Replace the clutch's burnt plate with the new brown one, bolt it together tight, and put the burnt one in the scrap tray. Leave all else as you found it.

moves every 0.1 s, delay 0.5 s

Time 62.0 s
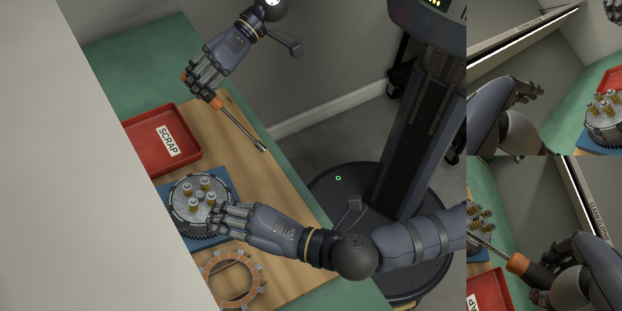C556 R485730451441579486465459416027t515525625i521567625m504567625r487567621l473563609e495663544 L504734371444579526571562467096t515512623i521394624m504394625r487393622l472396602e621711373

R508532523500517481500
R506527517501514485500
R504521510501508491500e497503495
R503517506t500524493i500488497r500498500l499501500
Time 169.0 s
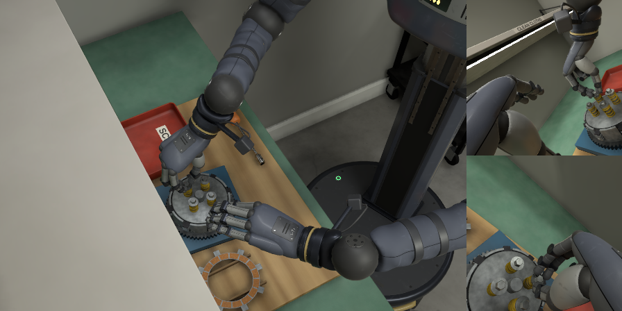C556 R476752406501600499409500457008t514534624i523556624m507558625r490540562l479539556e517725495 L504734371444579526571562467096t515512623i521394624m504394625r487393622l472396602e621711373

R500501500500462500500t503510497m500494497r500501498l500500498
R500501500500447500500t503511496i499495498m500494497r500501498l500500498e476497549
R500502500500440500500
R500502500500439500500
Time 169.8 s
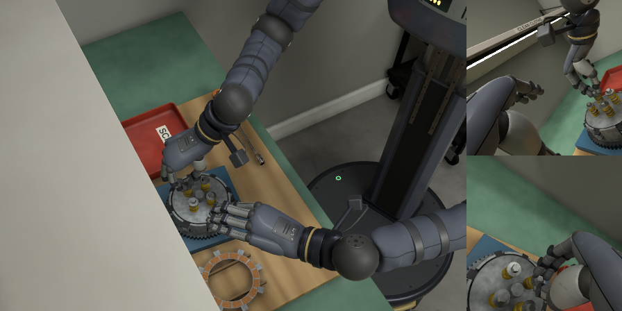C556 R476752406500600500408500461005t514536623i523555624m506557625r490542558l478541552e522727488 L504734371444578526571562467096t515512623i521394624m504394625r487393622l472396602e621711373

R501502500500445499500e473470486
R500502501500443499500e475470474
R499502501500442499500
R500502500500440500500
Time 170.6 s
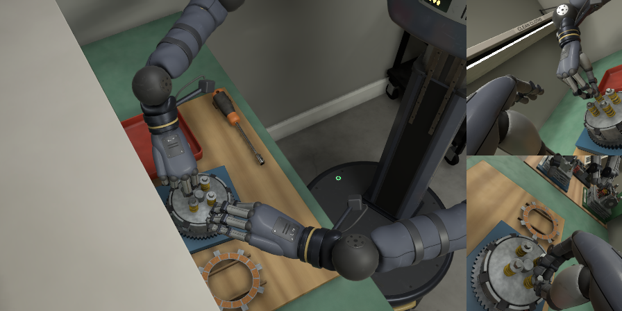C556 R476752406500600501548501413005t514537623i523556624m506558625r490543556l478542551e496705498 L504734371444579526571562467096t515512623i521394624m504394625r487393622l472396602e621711373

hold
R500501501501499500500
hold
R500501500t501509497i499494498m500493496r499500499
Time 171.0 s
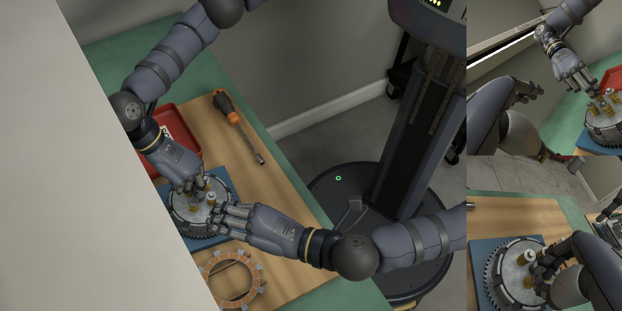C556 R476752406500600500594500465005t514537623i523556624m506558625r490543556l478542551e494698477 L504734371444579526571562467096t515512623i521394624m504394625r487393622l472396602e621711373

hold
R500501500500495500500t500505499i499496499m500495498
R500501500500484500500t500501500i499500500m500499500r501500500
R500500500500476500500t500499500i500502500m500501500
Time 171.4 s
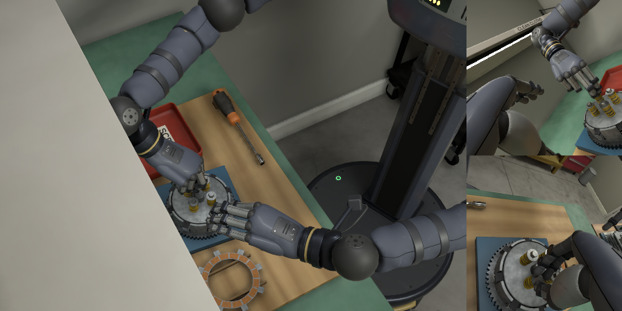C556 R476752406500600500596500472005t514537623i523556624m506558625r490543556l478542551e494696473 L504734371444579526571562467096t515512623i521394624m504394625r487393622l472396602e621711373

R500498500500475500500t500498500i500503500m500503500
R500496500500485500500t500496500i500504500m500505500
R501493499500504500500
R501493498500525500500t501497500i500504500m500503500r500498503l501499503
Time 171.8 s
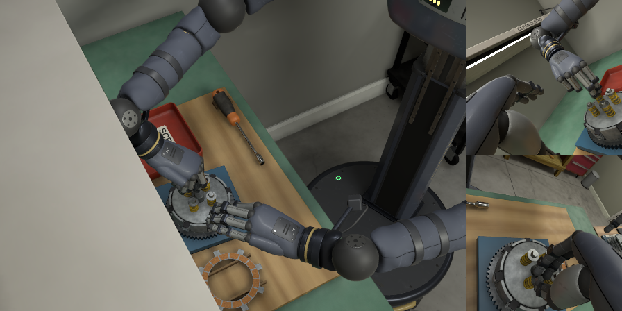C556 R476752406500600500597500477005t513537623i523556625m506558625r490543556l478542551e494695472 L504734371444579526571562467096t515512623i521394624m504394625r487393622l472396602e621711373

R501496497500543501500i501503501r499498506l500499503e492519546
R501499496500553500500t501498501i501503501r499499504l501498506e495522556
R502499496499556500500t501498501r500500502l500499503
R503499495499556500500i500501500r500500502l500500503
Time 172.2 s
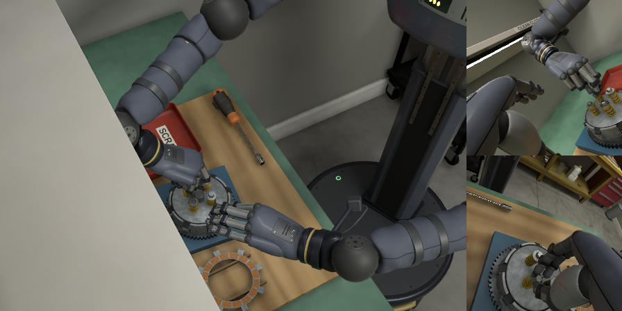C556 R476751406500600500600500503012t513534624i523559624m506562626r491543556l478542551e496691463 L504735371444578526571562467096t515512623i521394624m504394625r487393622l472396602e621711373

R503499495499555500500l500500502
R503499494499554500500r500500502e510516537
R503499494499552500500r500500502e512516526
R502500495499550500500r500500502l500500501e513516516
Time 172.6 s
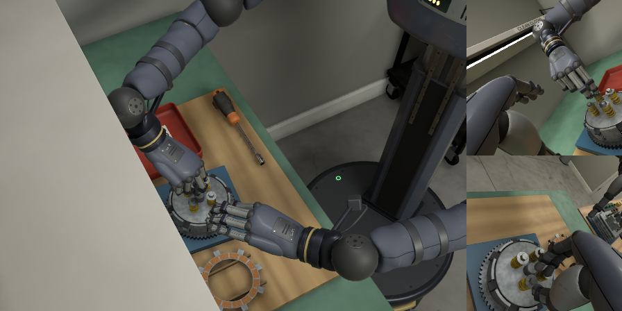C556 R477749404500600501583501444018t514531624i524563625m506564625r490541561l478540556e494698479 L504734371444579526571562467096t515512623i521394624m504394625r487393622l472396602e621711373

R502500495499549500500e515518505
R503500494499550500500r500499501e520522492
R503500494500553500500r500499501l501499501
R502500494501556500500
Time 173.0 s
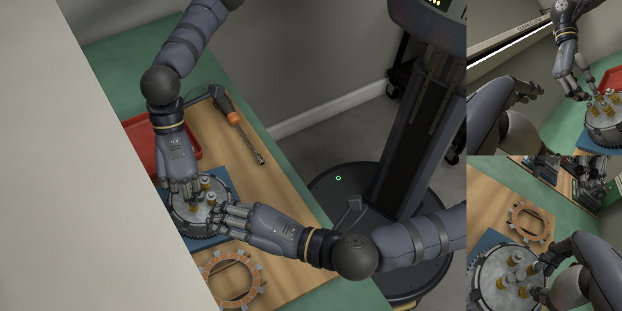C556 R478749402500600501518501402019t515530625i524564625m506564626r490541563l478540558e496705498 L504734371444579526571562467096t515512623i521394624m504394625r487393622l472396602e621711373

R502500494501557500500r500500501
R502500494501556501500
R503501495501555501500
R503501496501552500500e523500447
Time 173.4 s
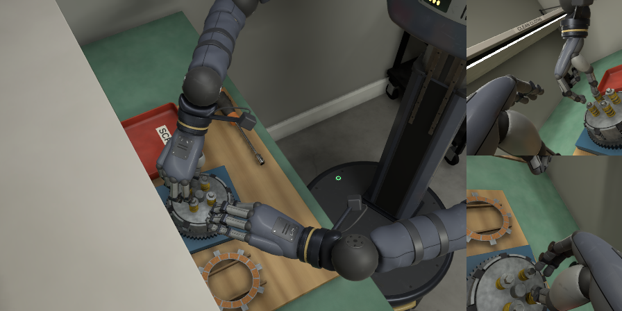C556 R478749400501600500448500415019t515530625i524564625m506564626r490541565l478540559e502713501 L504734371444579526571562467096t515512623i521394624m504394625r487393622l472396602e621711373

R503506497501536500500e515497462
R502512498501517500500t500503500i500498500m500497500
R501512500501505500500t500506500i500495500m500495500
Rm500495500
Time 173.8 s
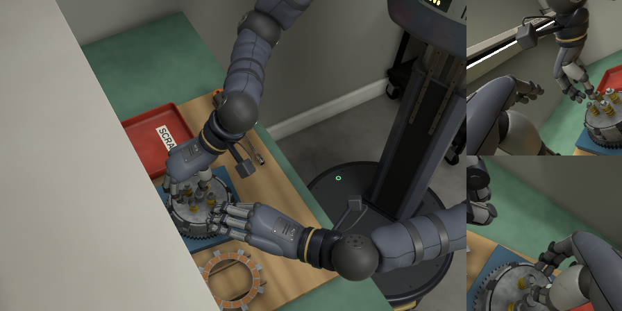C556 R479749398500600499402500479019t515530625i524564625m506564626r490541566l479539560e514721484 L504734371444579526571562467096t515512623i521394624m504394625r487393622l472396602e621711373

Rt500501500i500495500m500495500
Rt500504499i500499500m500499499
Rt501509497i499498499m500497498r500500498l500500498
Rr500500497
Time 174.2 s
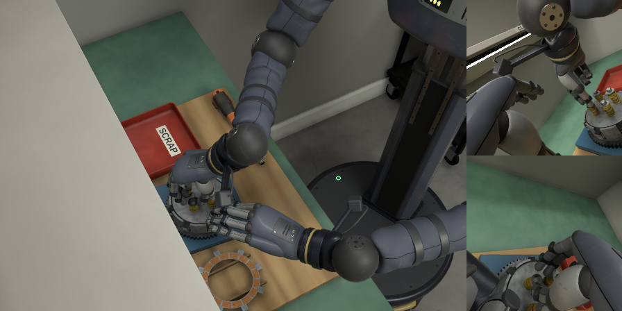C556 R480752397500600499403500523016t515531625i524563625m506562626r490541566l479539560e521722469 L504735371444579526571562467096t515512623i521394624m504394625r487393622l472396602e621711373

R500501500500491500500t501509498i499497499m500496499l500500497
R500501500500479500500r500500497
R499501500500462500500t500508498i500497499l501501498
R499501500500448499500t500509497i500497499m500495498r500501497l501501498e475497548
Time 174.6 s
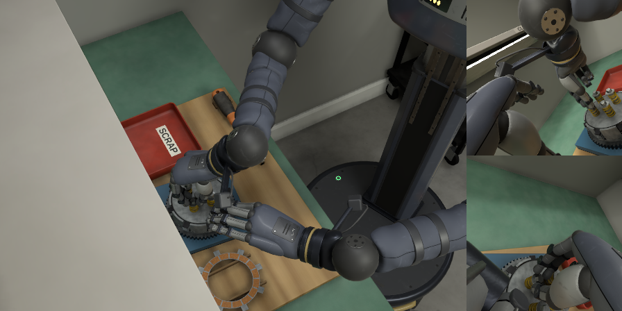C556 R480753397500600500403500523011t515533625i524559626m506559626r490541566l479539560e522722469 L504734371444579526571562467096t515512623i521394624m504394625r487393622l472396602e621711373

R500502500500440500500t500510497i500496499m500495498l500501498
R500502500500439500500t500511496m500494497r500501498l500500498
R500502500500441500500t500512496i499496499r500501498l500501498
R500502500500444499500t501513496m500493497r500501497l500501498
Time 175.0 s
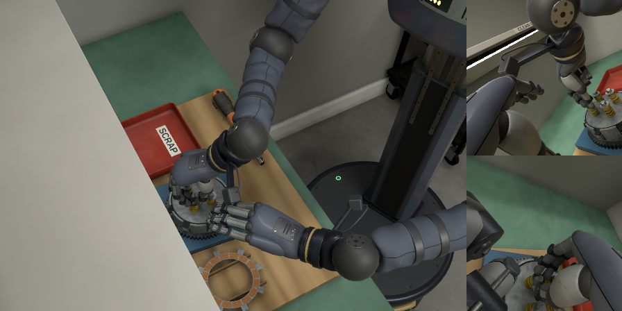C556 R480753397500600500400500503007t516536624i523557625m506558625r490540562l479539556e520722472 L504734371444578526571562467096t515512623i521394624m504394625r487393622l472396602e621711373

R500502500500447499500
R500502500499450500500
R500502500499452500500t500514495i499495498r499501498l500501499e482478492
R500502500500452500500
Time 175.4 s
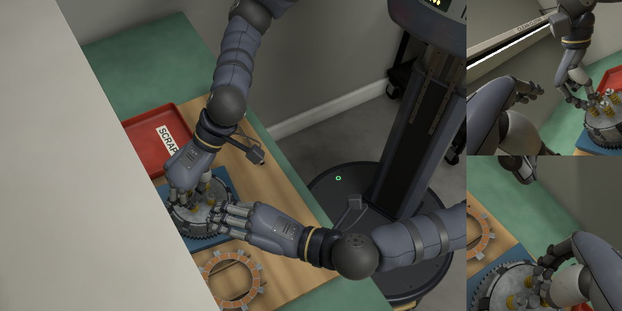C556 R480752397500600501432500427005t516537624i524556625m506558625r490541560l479540554e509719492 L504734371444579526571562467096t515512623i521394624m504394625r487393622l472396602e621711373

R500502500500451500500
R501502499500449500500
R501502500500444499500
R501502500500446499500
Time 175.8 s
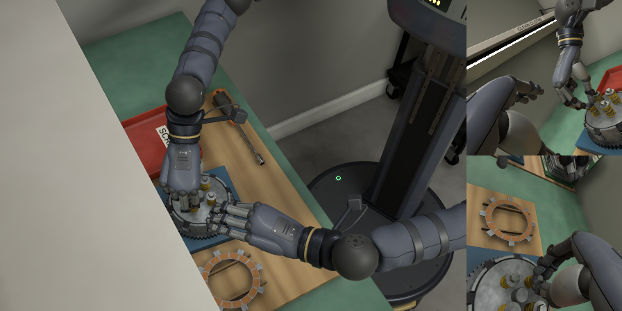C556 R480752397500600500500500400005t516537624i524556625m506558626r490542557l478541552e499708498 L504734371444579526571562467096t515512623i521394624m504394625r487393622l472396602e621711373

R501502500500456499500
R501502500500471500500
hold
R501502500500496500500
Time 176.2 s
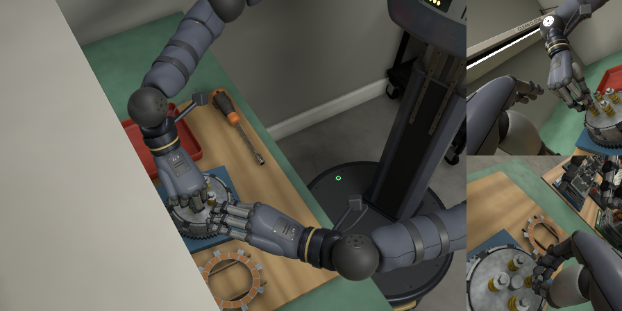C556 R480752397499600500566501425005t516537624i524556625m507559626r490543556l478542551e495702486 L504734371444579526571562467096t515512623i521394624m504394625r487393622l472396602e621711373

Rm499492496
hold
R500500500
hold
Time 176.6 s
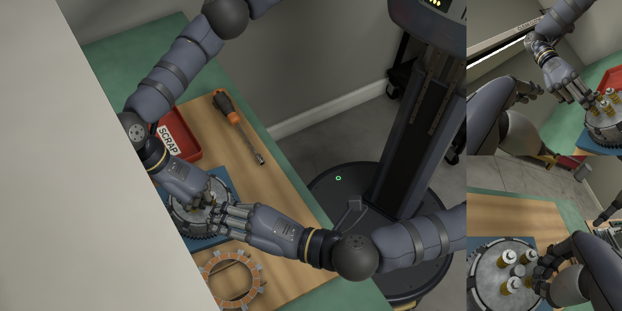C556 R480752397500600500595500470005t516537624i524556625m507558626r490543556l478542551e496694466 L504734371444579526571562467096t515512623i521394624m504394625r487393622l472396602e621711373

hold
hold
Rt500508497i499497499m500494498
Rt500502500i500499500m500499500
R501501499t500499500i500501500m500501500
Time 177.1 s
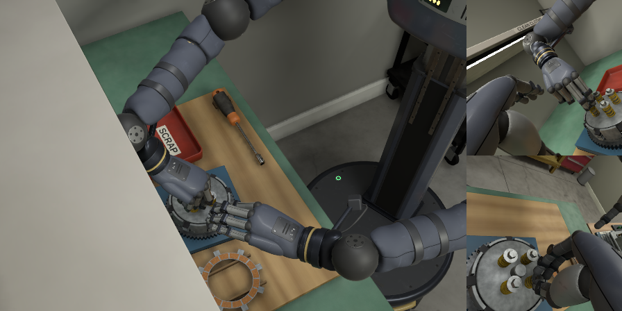C556 R480752397500600500596500472005t516538624i524556625m506559626r490543556l478542551e496693465 L504734371444579526571562467096t515512623i521394624m504394625r487393622l472396602e621711373

Rt500498500i500503500m500503500
Rt500496500i500504500m500504500
Ri500504500m500504500
hold
Rt499497500
R500500501500503500500
R500499501500514500500t499497500
R499499500500528500500
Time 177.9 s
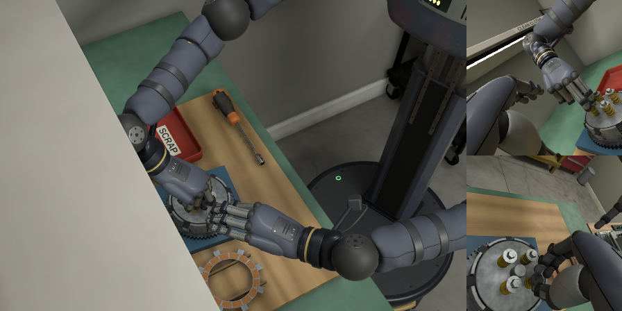C556 R480752397500600500596500472011t516535624i524559625m506562626r490543556l478542551e497693465 L504734371444579526571562467096t515512623i521394624m504394625r487393622l472396602e621711373

R499499501500543500500t500501500
R500499501500554500500t500500501r500498503l500498503
R501499501500555500500i500501501r501497504l500499503
R502499500499552500500t500499500i500502501r500499505l500499504e512523540
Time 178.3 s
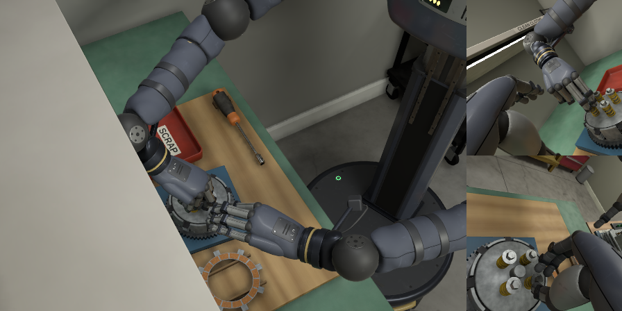C556 R480752397500600500595500468015t516532624i523561624m506563626r490543556l478542551e496694465 L504734371444579526571562467096t515512623i521394624m504394625r487393622l472396602e621711373

R501499499499550500500r500500503
R501500499500550500500r500500502l501498504e516520519
R500500499500550500500m500499499r500500502
R501501500500552500500r500500502l501499503
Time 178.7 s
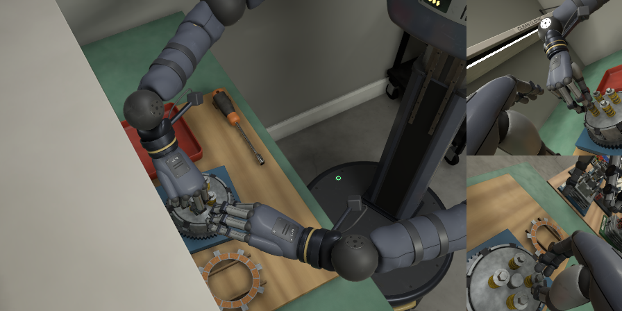C556 R479752397500600501555501417015t515532625i523561625m506563626r490542558l478541553e495702484 L504734371444579526571562467096t515512623i521394624m504394625r487393622l472396602e621711373

R501500500500555500500r500500502
R501500499500558500500r500500502
R500501499500560500500r500500502
R500501500501562500500
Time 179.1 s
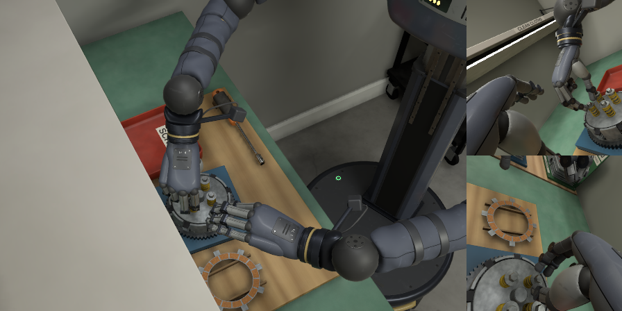C556 R480752397500600501486501401017t515531624i523563625m506563626r490541562l478539557e500710497 L504734371444579526571562467096t515512623i521394624m504394625r487393622l472396602e621711373

R501501500502559500500t500504500i500495500m500496500
R502502499502547500500
R502503500502530500500t500504500i500494500m500496500
R501502501501504500500t500504500m500496500
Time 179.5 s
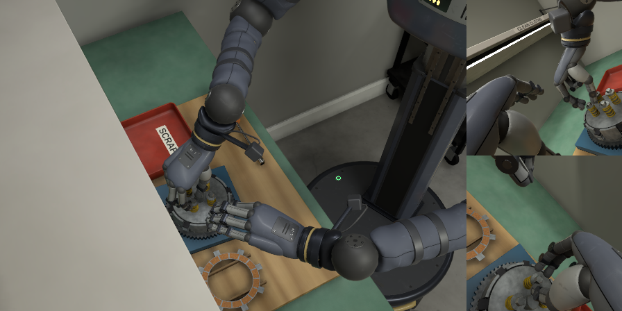C556 R480752397500600499419500442017t515531624i523563625m506562625r490541564l479539559e510719492 L504734371444579526571562467096t515512623i521394624m504394625r487393622l472396602e621711373

R501502501501480500500t500503499i500498499m500499499
R500502501501459500500t500506498i499497499m500498499r500500498l500500498e480501539
R500502500501445499500r500500497
R500502500500439499500t500507498i499496499m500496499l501500497
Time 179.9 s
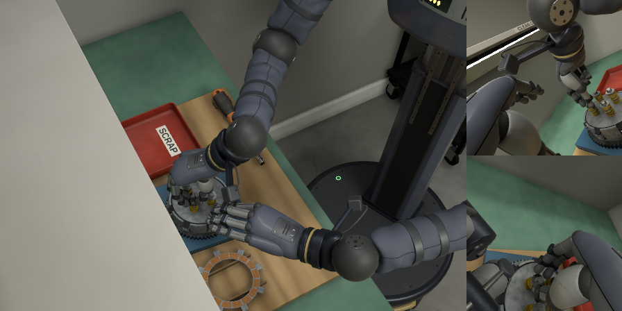C556 R480752397500600499401500514010t515534624i524558626m506559625r490541565l479539559e522723472 L504734371444579526571562467096t515512623i521394624m504394625r487393622l472396602e621711373

R500502501500439499500t500508498r500500497
R500502501500441500500t500509497i500496498m500495498r500500497l501501498
R500502500500443500500t500510497i499495498l500501498
R500502501500446499500t500511496i499495498m500494497r500501498l500501498
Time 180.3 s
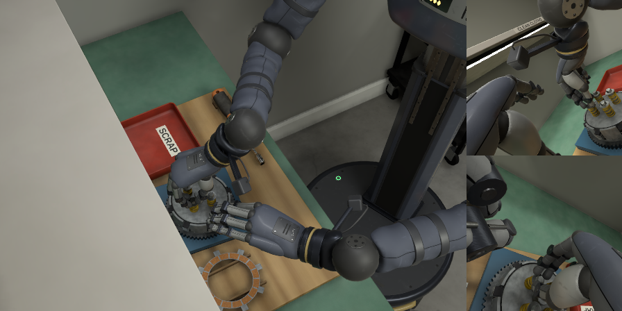C556 R480752397500600500403500478007t516535624i523557625m506559625r490541564l479539558e520724477 L504734371444578526571562467096t515512623i521394624m504394625r487393622l472396602e621711373

R500502500499449499500t500512496r500501498l500500498
R499502500499450499500t500513496i499494498m500493497r500501498l500501498e482478487
R499502500500450500500
R499502500500448500500r500501498l500501498
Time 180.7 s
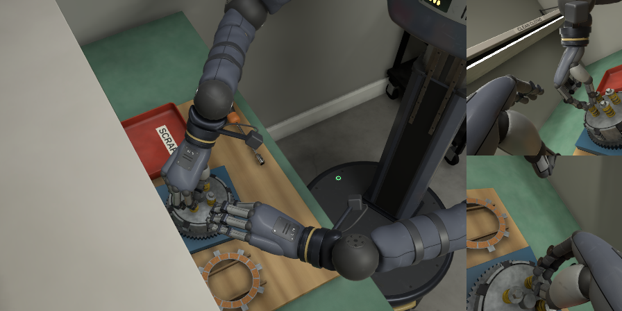C556 R480752397499600501454500411005t516536624i523555625m506558625r490541561l479540555e507717495 L504734371444579526571562467096t515512623i521394624m504394625r487393622l472396602e621711373

R500502500500444500500
R500502500500443499500t500509497i499496498m500494497
R500502499500452499500t500503499i500499499m500498499r500500501l500500501
R500502499500467500500t500499500i500501500m500501500
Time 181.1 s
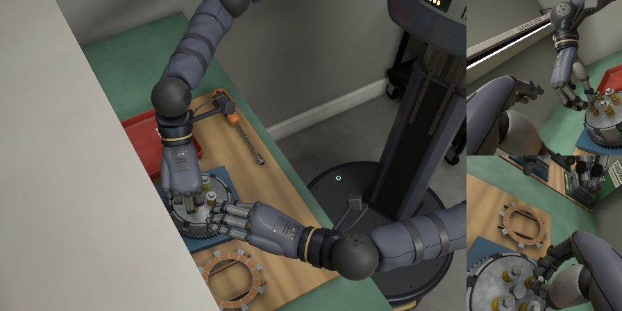C556 R480752397500600500526500403005t517537624i523555625m506558625r490542558l479541553e498707495 L504734371444579526571562467096t515512623i521394624m504394625r487393622l472396602e621711373

R500500500500492500500t499498500i500502500m500503500
R500499500500517500500t499497500i500504500m500504500
R500499500500539500500t499497500m500504500
R500499501500553500500t499497500
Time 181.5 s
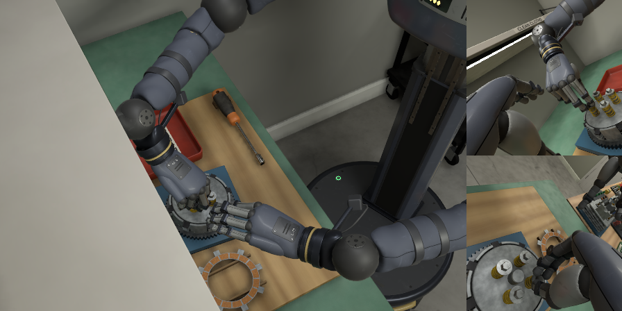C556 R480752397500600500586500450005t517537624i524555625m506559625r490542557l478541551e495699476 L504734371444579526571562467096t515512623i521394624m504394625r487393622l472396602e621711373

R501499501500557500500t500498500
R502499500499556500500i500502501r500499501l500499501e515528542
R502499499499555500500t499500500r500500502e529538526
R501500499499554500500i500502500r500500502l500500502e532535515
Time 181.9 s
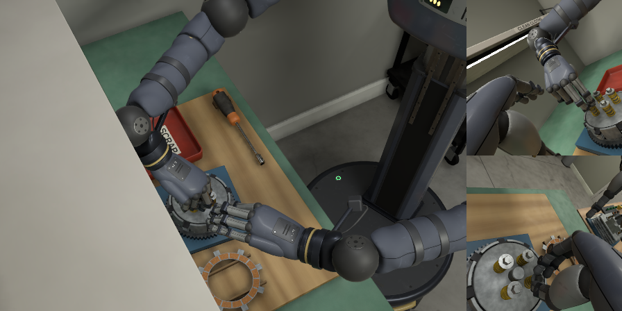C556 R480752397499600500586501449011t517534624i524558624m506562625r490542558l478541553e496697471 L504735371444578526571562467096t515512623i521394624m504394625r487393622l472396602e621711373

R500500499500555500500t499499500r500500502l500500502
R500500500500556500500t499499500i500501500
R500501500500558500500r499500502l501498503
R500501500500560500500l501498503
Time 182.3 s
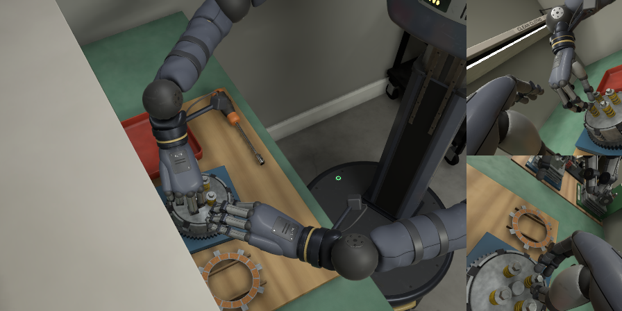C556 R480752397500600501522501402015t517532624i524560625m506563625r490542559l478541553e498707492 L504734371444579526571562467096t515512623i521394624m504394625r487393622l472396602e621711373

R500500499501561500500r500500502l501499503
R501501499502562500500m500499500r500500502e526505449
R501501499502556500500t500504500i500496500m500495500r500498504l500500502e511494454
R501502500502543501500
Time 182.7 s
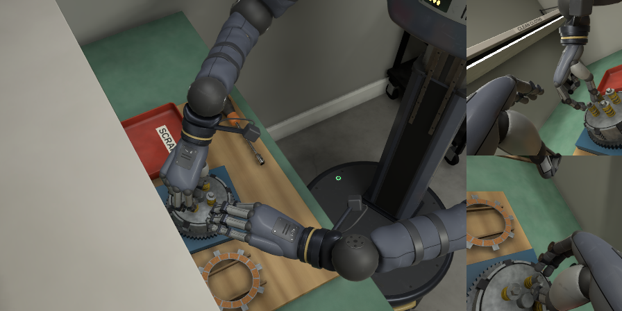C556 R480752397501600500445500416017t516531624i524562625m506563625r490542561l478540555e510720494 L504734371444579526571562467096t515512623i521394624m504394625r487393622l472396602e621711373

R500502500502522501500i500495500m500495500r500499502
R501502500501497500500t500499500i499500500m500499500
R501502501500473500500t501504498i499499499m500498498r500500499l501501499e487502526
R500502501500454499500t501506498i499498499m500497498r500500497l501501498
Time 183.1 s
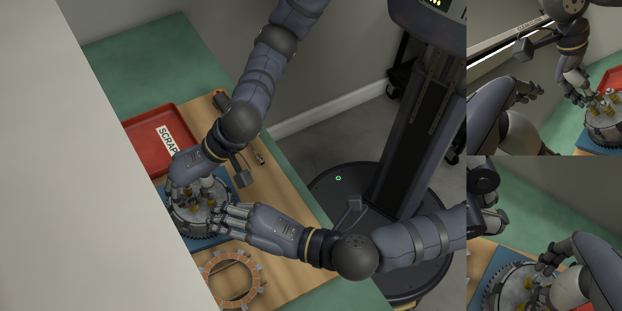C556 R480752397501600499401501489016t515531624i524562625m506563625r490542564l479539559e523726478 L504734371444579526571562467096t515512623i521394624m504394625r487393622l472396602e621711373

R500501501501443499500l501500497
R500501500500439500500t499506498i500497499m500497499r500500497l500500497
R501501500500439500500t499507498m500496499r500500497
R501501500500441500500t499508498i500497499r500500497l500500498
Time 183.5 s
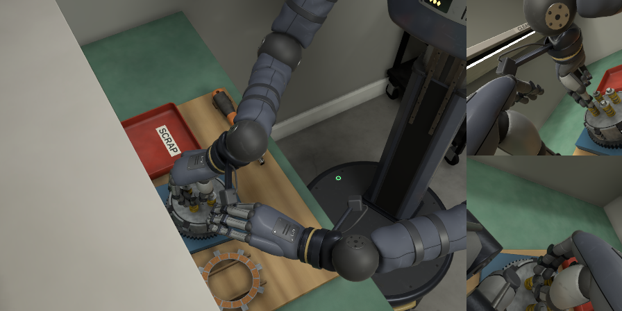C556 R480752397500600500400500508010t515534624i523558625m506559626r490540566l478539560e525724470 L504734371444578526571562467096t515512623i521394624m504394625r487393622l472396602e621711373

R501501500500444499500t499509498i499497499m500495498r500500497l501501498
R500501500499446499500t500510497i499496499l501501498
R500502500499448499500t500511497m499493497r500501498l500501498
R500502500500449499500t500511496i499496499r500501498l500500498
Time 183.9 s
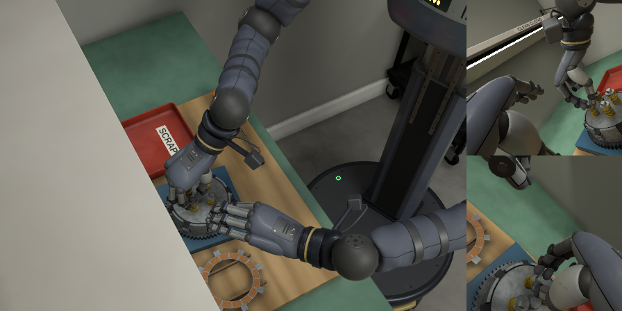C556 R480752397500600500426500433007t517535623i523557625m506558625r490540563l479539556e514722488 L504734371444579526571562467096t515512623i521394624m504394625r487393622l472396602e621711373

R500502500500449500500r500501498l500501498
R500502500500447500500
R500502500500443500500
R500502500500445499500t499510497i500495498r500501499l500501499
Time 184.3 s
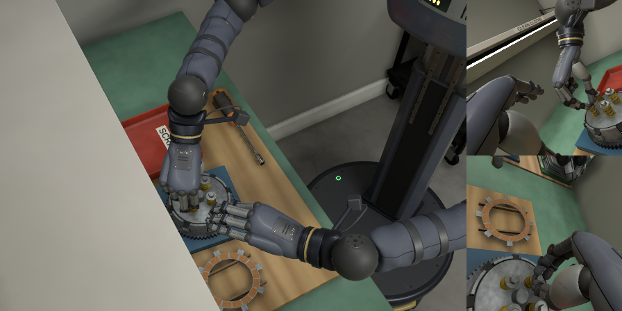C556 R480752397500600500497500400006t517536623i523556624m506558625r490540560l479540554e502712497 L504734371444579526571562467096t515512623i521394624m504394625r487393622l472396602e621711373

R501502499500456499500e501473451
R501502500500472500500
R500501500500487500500t499511496r499501499
hold
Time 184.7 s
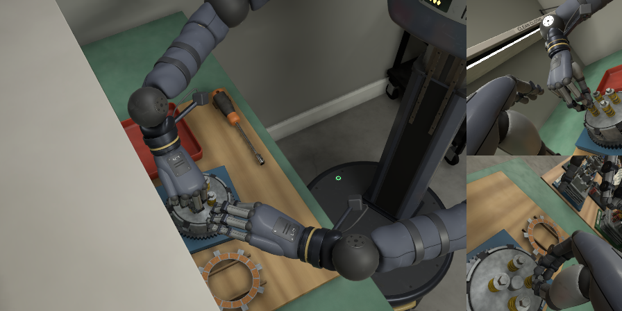C556 R480752397499600500566501425005t517537623i523556625m506558625r490541557l478541552e497704485 L504734371444579526571562467096t515512623i521394624m504394625r487393622l472396602e621711373

R500502500501499500500
hold
hold
R501501500500500500500t499506498i499497499m500496498
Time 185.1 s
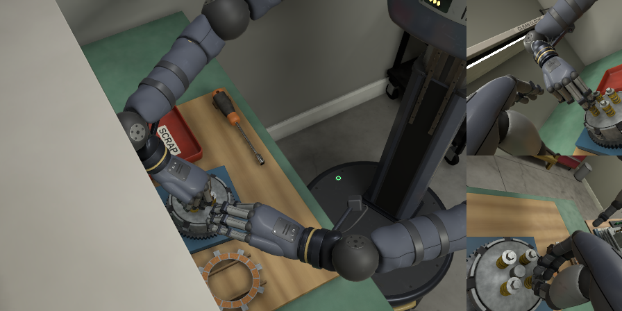C556 R480752397500600499595500470005t517537623i524556624m506558625r490542557l478542551e496695466 L504734371444579526571562467096t515512623i521394624m504394625r487393622l472396602e621711373

R500500500500502500500t500501500i500499500m500499500
R500499500500512500500t500499500i500502500m500502500
R500499500500524500500t500497500i500503500m500503500
R500499500500540500500
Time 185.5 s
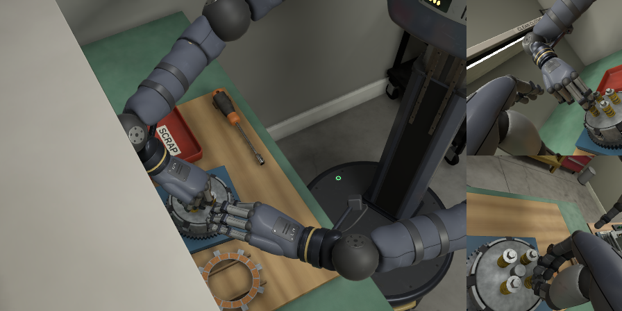C556 R480752397500600500596500472005t517537623i524556624m506558625r490542556l478542551e497694464 L504734371444579526571562467096t515512623i521394624m504394625r487393622l472396602e621711373

R500499500500553500500
R501499501500556500500
R502499501499554500500i500501500m500502500r500499502l500499501e512524544
R501499500499553500500t499498501i500502501r500499504l500498503
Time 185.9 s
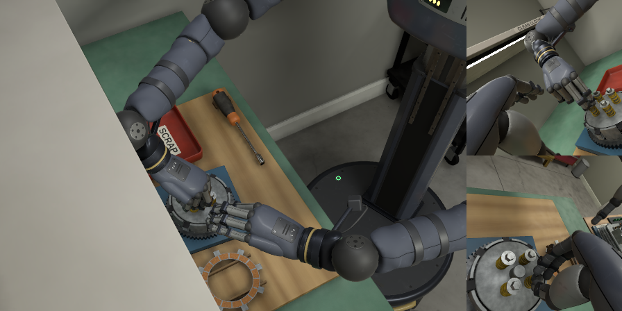C556 R480752397500600500592500461007t517536624i524557624m506559625r490542556l478542551e496695467 L504734371444579526571562467096t515512623i521394624m504394625r487393622l472396602e621711373

R500500499500552500500i500503501l501498506e517521522
R500500499500552500500t498498501m501501500r500499506l501499503
R501501499500553500500l500500502
R500500499500555501500t499499500i500501500r500499505l500500502
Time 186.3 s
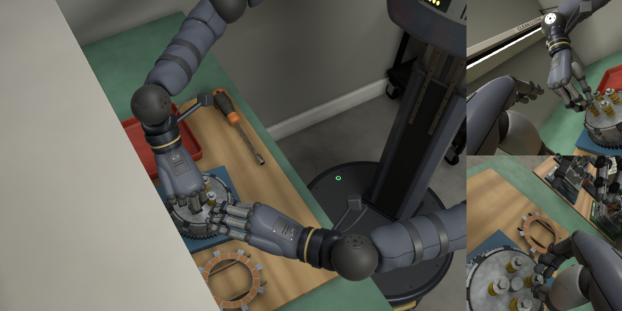C556 R480752397500600501542501409011t517534623i524559624m506561625r490542556l478542551e496704488 L504734371444579526571562467096t515512623i521394624m504394625r487393622l472396602e621711373

R500500499500558500500r500500502
R500500500500561500500r500500502
R501501500501562500500l501500501
R501501499502559500500t500505500i500495500m500495500l501499502
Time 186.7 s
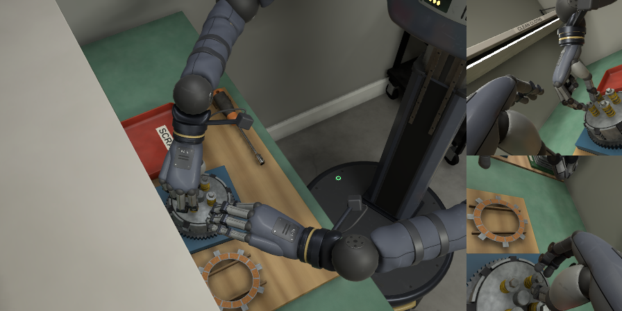C556 R480752397501600500468500405016t516532624i524562625m506563625r490541562l478540556e503713497 L504734371444579526571562467096t515512623i521394624m504394625r487393622l472396602e621711373

R501502499502547500500
R502503500502530500500t500505500i500495500m500495500
R502503501501504500500t500501500i500499500m500499500
R501502501501480500500t501505498i500498499m500497498r500500499l500500499
